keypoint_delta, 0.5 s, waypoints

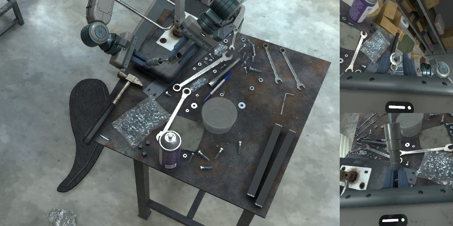R -42 1525 964, 77 62 -11, -32 23 -92, 6. L 52 1387 903, -65 61 -47, -74 -63 21, 26. Camera 1671, 2 89 46, 100 -2 0

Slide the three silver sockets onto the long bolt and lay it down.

R500500500498501494502498505 L500492466511541557472508568
